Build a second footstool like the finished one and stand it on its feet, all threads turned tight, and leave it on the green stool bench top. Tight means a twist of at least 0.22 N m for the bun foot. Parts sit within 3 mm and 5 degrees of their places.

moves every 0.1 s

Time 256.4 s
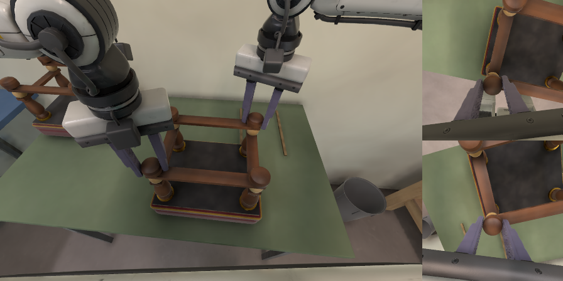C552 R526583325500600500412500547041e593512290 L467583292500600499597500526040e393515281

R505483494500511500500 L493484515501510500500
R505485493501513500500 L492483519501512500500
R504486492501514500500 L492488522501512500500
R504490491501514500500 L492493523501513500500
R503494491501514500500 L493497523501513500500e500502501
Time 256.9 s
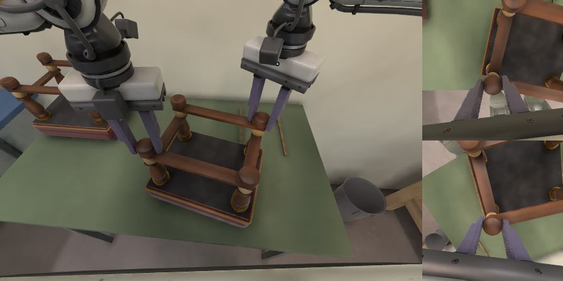C552 R528580321500600499424500565041e596510287 L464579301500600499600500505040e392517280

R502498490500514500500 L494499523501512500500e502502502
R501500490500513500500 L495500522501512500500e503503503
R500500492500511500500 L496501518501510501500e502503503
R500500494500507500500 L497501513501506501500e501502502
R501498496500503500500 L499500507501502500500e501501501
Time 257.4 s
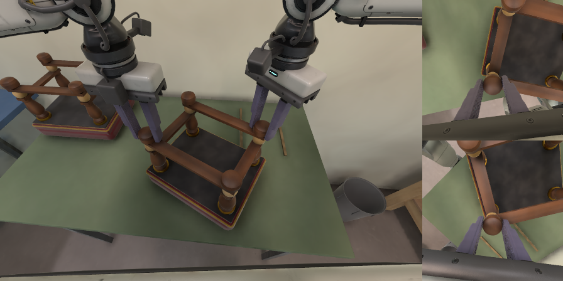C552 R529583317499600500443500582041e598510286 L461582313500600499598500480040e393520282

R501498498 L499498503
R501497499 L499497501
R501497499 L499497501
R501497499
L499497501501499500500
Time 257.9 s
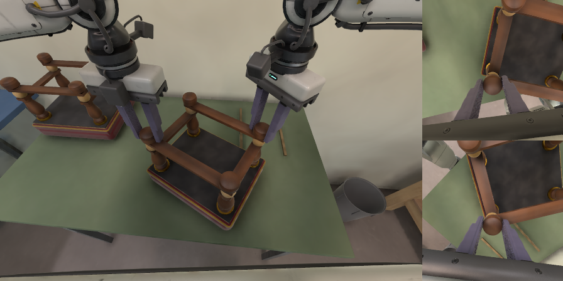C552 R529584317499600500444500583041e598510286 L461583313500600499598500479040e393520283

hold
hold
R500500499500500499526 L499501501501499500526
hold
hold
hold
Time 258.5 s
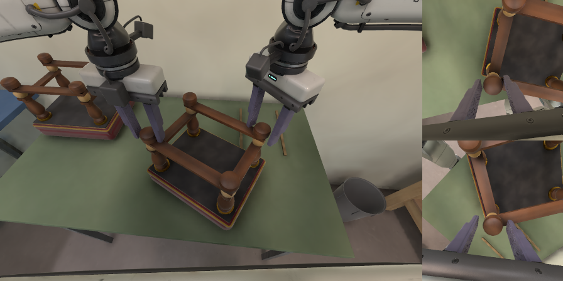C552 R529584317500600500444500583061e598510287 L461584314500600500598500479048e393520283

hold
hold
R500496500500499500500 L500496500500499500500
R500489501500497501500 L500490500500498499500
R500479501500491505500 L500480500500494495500
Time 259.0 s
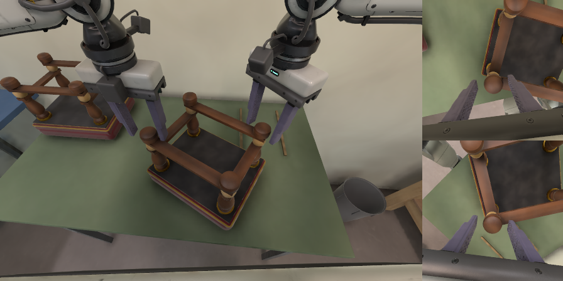C552 R529580317498600500441499580067e598510286 L461581314502600500598498482066e393520282

R501468500501483511500e518497486 L499470499500488490500
R502467499502476515500 L498468499498482484500
R501474499504470519500 L498473499496476478500
R501483501507466521500 L498481500494472475500e467511467
R502488501510466522500 L498487500491472475500
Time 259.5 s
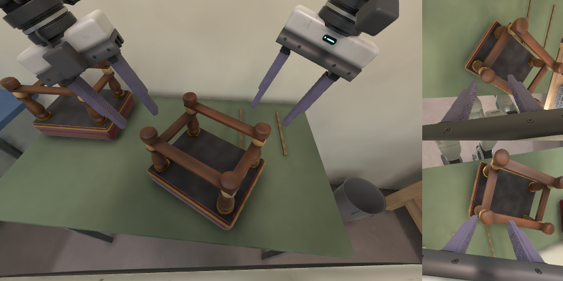C552 R530567317466594499413469539067e612515277 L460567314537593502590463524066e379521269

R502491500513467522500 L498490499488474474500
R503493500516468522500 L497493499486475474500
R503494500518469522500 L496495500484477474500
R503495500520471522500 L497497499482479474500
R503497501523473523500 L496500499479481474500
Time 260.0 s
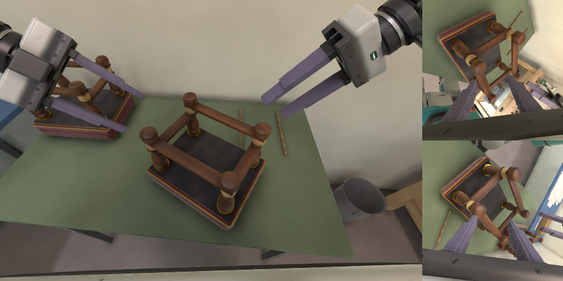C552 R531563317431573497431433474067e625530265 L458564313576565503544445571066e366532251

R503498501525475523500 L495503499477483474500
R504500500527477523500 L494508500476485474500
R505502500529480523500 L494515500475487474500
R505507501530483523500 L494527500476490475500
R505512501532485522500e504514488 L494542499478493478500
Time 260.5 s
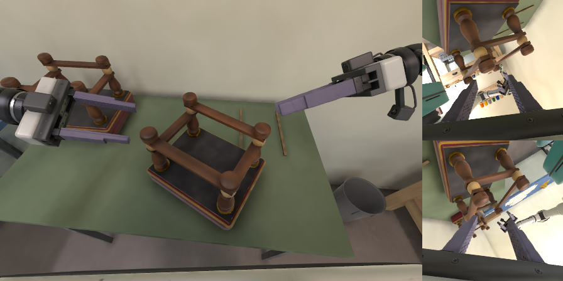C552 R534565317408539496480443420067e630541254 L455574313597524505501474597066e363541241

R505523501532488522500 L495552499482496482500e506521513
R506537500530491521500 L496556500487498487500e509523519
R505550500527494518500 L498555500490499490500
R504559500522496514500 L499551499492500492500
R503561500517498510500 L498540499494500494500
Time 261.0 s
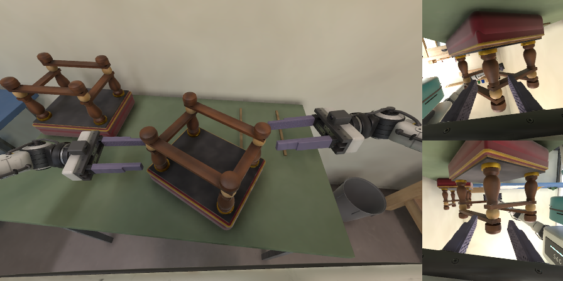C552 R537590317400508495504485401067e628555254 L453602313600502505495496600066e369555250

R502557500513499508500 L499527500495499497500
R502546499510499506500 L502514500497500499500
R501531499507500504500 L506506500499500500500
R499517500504500502500 L511501501
R494507500502500500500 L518499501
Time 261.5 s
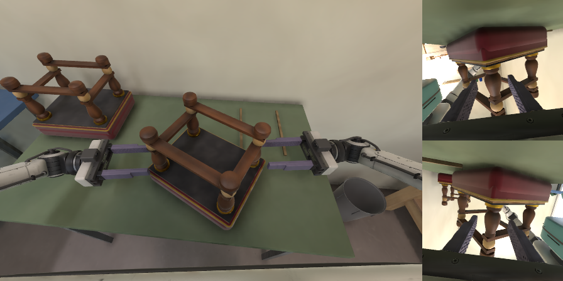C552 R537608317400499495505499400067e620569258 L455608313600500505495500600066e372561253

R488502499 L523499501
R482500499 L525500501e505502508
R477499499 L521500501
R476500499 L515500501
R478500499e497501505 L509500501
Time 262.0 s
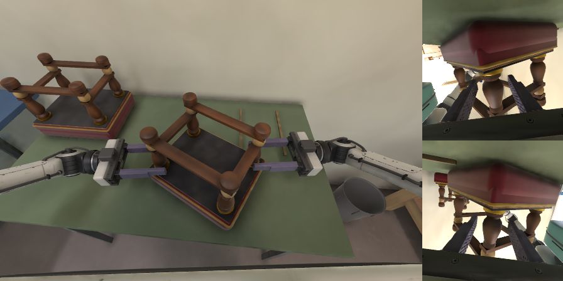C552 R526608317400500495505500400067e618571259 L467608314600500505495500600066e374563256

R484500499
R491500500
hold
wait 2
R500499500500500500460 L500500500500500500460
R500499500500500500460 L500500500500500500460
